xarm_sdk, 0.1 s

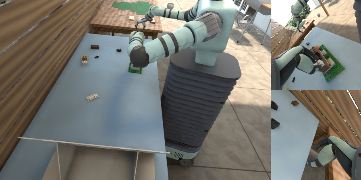R 510 -461 833, 0 0 -100, 100 3 0, 42, tips 13 12 105, 18 66 106, 4 67 105. L 390 40 848, 1 0 -100, -25 97 0, 10, tips 11 -28 104, 18 -49 105, 2 -51 105. Base. Camera 143 1051 1448, 17 -74 -65, -95 -29 9
right.set_servo_cartesian([510.2, -461.4, 832.8, 179.7, -0.1, 91.6])
right.set_gripper_position(442)
right.move_thumb(12.8, 11.9, 104.5)
right.move_index(17.6, 66.4, 105.5)
right.move_middle(3.8, 66.6, 105.0)
left.set_servo_cartesian([390.3, 39.9, 847.9, -179.8, 0.3, -165.5])
left.set_gripper_position(101)
left.move_thumb(11.0, -27.9, 104.0)
left.move_index(18.0, -49.4, 105.0)
left.move_middle(2.0, -50.8, 104.9)
base.move(0.0, 0.0, 0.0)

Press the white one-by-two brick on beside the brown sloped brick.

right.set_servo_cartesian([511.2, -461.6, 832.2, 179.8, -0.1, 91.6])
right.set_gripper_position(447)
right.move_thumb(13.2, 11.4, 104.5)
right.move_index(17.6, 66.5, 105.5)
right.move_middle(3.8, 66.6, 104.9)
left.set_servo_cartesian([391.6, 39.6, 845.0, -180.0, 0.1, -165.5])
left.set_gripper_position(0)
left.move_thumb(16.6, -56.4, 90.3)
left.move_index(16.7, -32.0, 96.9)
left.move_middle(3.4, -41.7, 101.2)
